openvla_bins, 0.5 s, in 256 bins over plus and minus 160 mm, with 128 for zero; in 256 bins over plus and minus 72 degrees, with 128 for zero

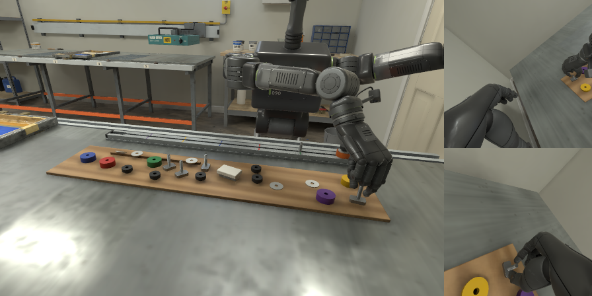R 296 82 542, -2 91 42, 40 40 -83, 6, tips 15 31 125, 15 62 126, 7 44 74, -10 40 66, -21 39 60. L 563 -231 532, -2 91 42, 20 -41 89, 96, tips 15 12 123, 21 -106 124, 4 -106 125, -13 -107 122, -28 -104 102. Base. Camera 337, 2 -91 -42

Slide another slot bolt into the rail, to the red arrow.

128 129 129 128 128 128 0 128 132 127 129 123 128 128 128 128 128 128 128 128 128 128 128 128 128 128 128 128 255 128 128 128 128 128 128 128 128 128 128 128 128 128 128 128 128 128 128
